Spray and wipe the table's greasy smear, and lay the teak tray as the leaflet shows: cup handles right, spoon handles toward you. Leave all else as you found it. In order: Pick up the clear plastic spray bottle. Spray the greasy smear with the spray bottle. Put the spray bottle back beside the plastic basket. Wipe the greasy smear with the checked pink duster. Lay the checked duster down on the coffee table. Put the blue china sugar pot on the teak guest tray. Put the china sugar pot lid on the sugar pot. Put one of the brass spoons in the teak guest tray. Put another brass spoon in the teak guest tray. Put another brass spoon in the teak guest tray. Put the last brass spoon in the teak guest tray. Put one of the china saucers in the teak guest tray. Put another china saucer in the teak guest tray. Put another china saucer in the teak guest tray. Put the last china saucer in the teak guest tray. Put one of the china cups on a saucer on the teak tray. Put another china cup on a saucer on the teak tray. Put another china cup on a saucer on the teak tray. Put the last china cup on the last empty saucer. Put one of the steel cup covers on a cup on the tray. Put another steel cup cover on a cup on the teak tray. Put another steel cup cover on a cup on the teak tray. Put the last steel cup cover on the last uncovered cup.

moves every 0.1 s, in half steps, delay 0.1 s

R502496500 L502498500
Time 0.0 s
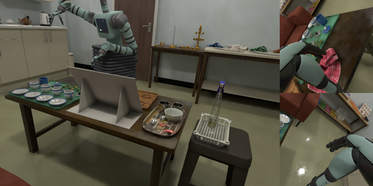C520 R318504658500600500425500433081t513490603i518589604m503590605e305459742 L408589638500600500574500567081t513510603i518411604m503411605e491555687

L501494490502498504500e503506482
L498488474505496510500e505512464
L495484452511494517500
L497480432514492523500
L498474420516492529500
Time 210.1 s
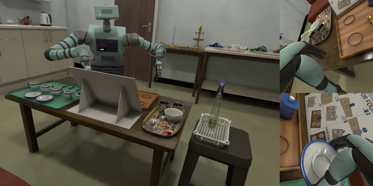C520 R420590540500600499544499410081t513482599i518594601m503588606e338560579 L543584589500600500489500599081t513511603i518411604m503411605e557555683

R587514520
R573530515
R549546512
R528556508
R510550505
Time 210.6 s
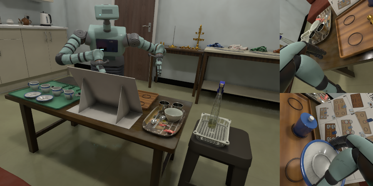C520 R443597544499600500544500410081t513482599i518594601m503588606e359567575 L543584589500600500489500599081t513511603i518411604m503411605e556555683

R500534502
R498516502502500500500t500501500m500497500
hold
hold
hold
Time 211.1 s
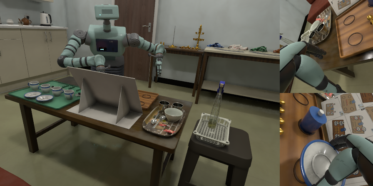C520 R444606545499600500544501410081t513482599i518594601m503587605e360571577 L543584589500600500489500599081t513511603i518411604m503411605e557555684

hold
hold
R498496500
hold
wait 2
R500512500498500494500
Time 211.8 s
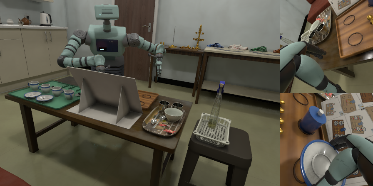C520 R444606544499600500544501410081t513482599i518594601m503587605e360571577 L543584589500600500489500599081t513511603i518411604m503411605e556555684

R502528500499500488500
R502542500499500490500
R500548500499500492500
R500542500
R498532502e502506506
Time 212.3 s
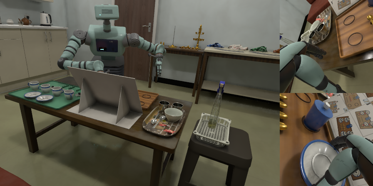C520 R445616544507600500544497410081t513482599i518594601m503588605e358575581 L543584589500600500489500599081t513511603i518411604m503411605e557555683

R498522502
R498514500500500500500
hold
R498500502
Rt498501501
hold
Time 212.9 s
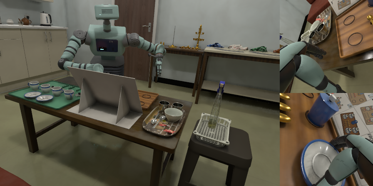C520 R445621544507600499544496410081t513482599i518594601m503588605e358577583 L543584590500600500489500599081t513511603i518411604m503411605e556555684

Ri500497501m500498501
Rt500501500i500499500m500499500
Rt501501500i500501500m500501500
Rt499500499i500502499m500502500
Rt499498499i500502499m500503500
Rt502497498i500502498m500503499
Rt499495497i500505497m500507497
